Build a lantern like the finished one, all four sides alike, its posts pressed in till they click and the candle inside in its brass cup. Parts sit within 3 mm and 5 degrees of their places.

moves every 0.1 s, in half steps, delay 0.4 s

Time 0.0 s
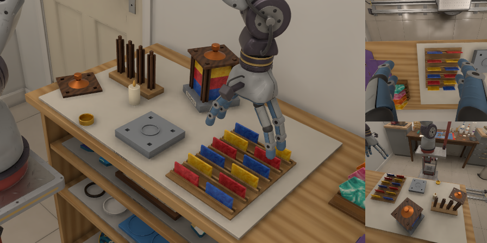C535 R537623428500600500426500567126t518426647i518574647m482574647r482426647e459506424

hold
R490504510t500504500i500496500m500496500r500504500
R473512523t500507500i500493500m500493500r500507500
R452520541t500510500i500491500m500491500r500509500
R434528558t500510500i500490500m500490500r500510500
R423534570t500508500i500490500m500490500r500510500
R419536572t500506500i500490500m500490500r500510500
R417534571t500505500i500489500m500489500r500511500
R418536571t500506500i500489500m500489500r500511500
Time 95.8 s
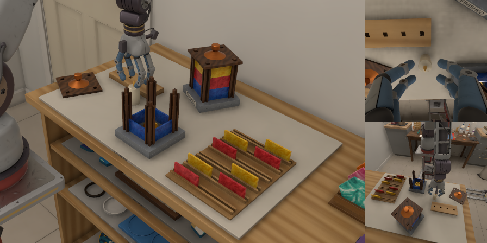C535 R470662546500600500574500432046t518469646i518531647m482530646r482469647e442528491

R499534504t500505500i500495500m500496500r500505500
R500540503
R500532500t500505500i500495500m500496500r500505500
R500520500t500505500i500495500m500496500r500505500
Rt500505500i500495500m500496500r500505500
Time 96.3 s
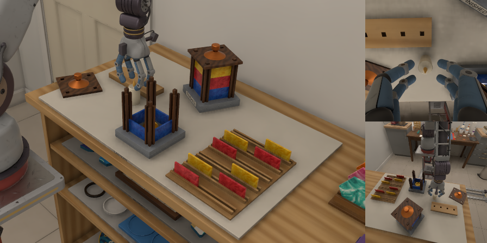C535 R470664546500600500574500432046t518469646i518531647m482530646r482469647e443529492

R500500500t500505500i500495500m500496500r500505500
Rt500505500i500495500m500496500r500505500
Rt500505500i500495500m500496500r500505500
Rt500505500i500495500m500496500r500505500
Rt500505500i500495500m500496500r500505500
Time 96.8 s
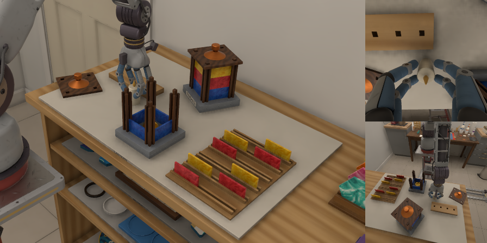C535 R470671546500600500574500432029t518478646i518523647m482524646r482477647e444533495

Rt500505500i500495500m500496500r500505500
Rt500501500i500498499m500499500r500502499
Rt500504498i500492497m500493498r500508497
R500496500t500508496i500486494m500486495r500514494
R500478500t500510495i500484493m500484494r500517493
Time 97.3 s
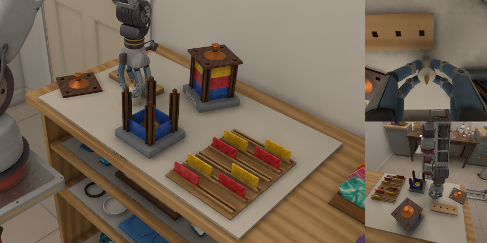C535 R470671546500600500574500432015t518485647i518517647m482519646r482483647e444533495

R500456497m500485494
R498428489
R500408477
R498406456
R497422433
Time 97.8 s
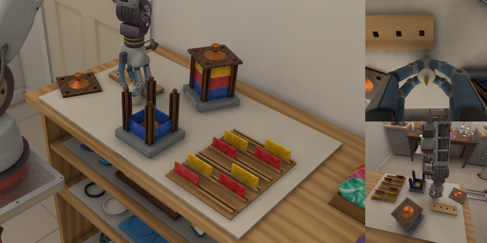C535 R470669546500600500574500432009t519488645i518513646m482517646r482485646e444532495

R499442414
R504456404
R518464402
R536466405
R553472412
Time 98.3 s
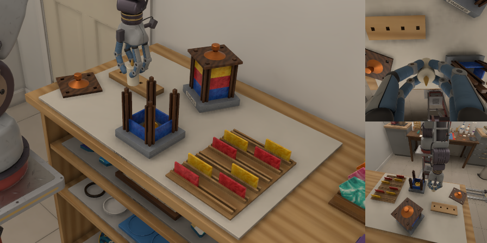C535 R470648537500600501574500432008t519489645i518513645m482516646r482485646e439516480

R560484420
R554526438
R541566455
R522588477
R508584489
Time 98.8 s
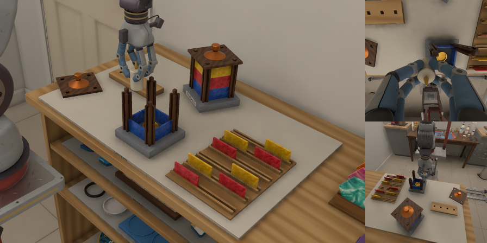C535 R477638512500600501574500432008t519489645i518513645m482516646r482485646e438505461

R501566498
R500542500
R499518502
hold
R500500500
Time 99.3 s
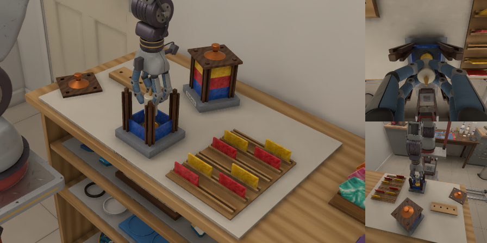C535 R486654501500600500574500432008t519489645i518513645m482516646r482485646e450512464

hold
hold
R498504499
R498512499
R500516500
R500516500
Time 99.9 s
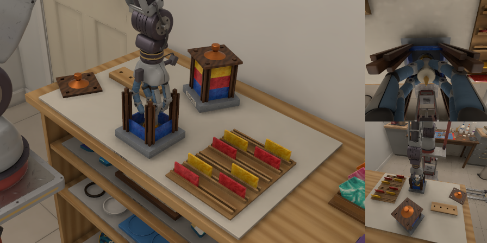C535 R486659501500600500574500432008t519489645i518513645m482516646r482485646e453515468

R500516500
R500516500
R500510500
hold
hold
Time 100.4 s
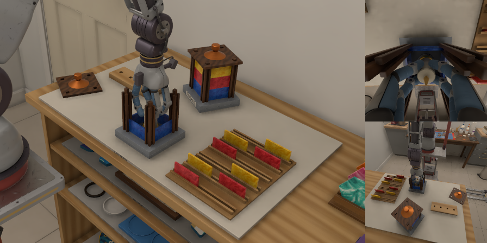C535 R485662501500600500574500432008t519489645i518513645m482516646r482485646e454517469

Rr500516494
R500500500t499503499i500493497m500492497r500510496
Rt499493501i500504500m500501500r500499499
Rt499487501i500511501m500508501r500491500
R500500500t500487501i500512501m500509501r500490500
Ri500510501r500491501
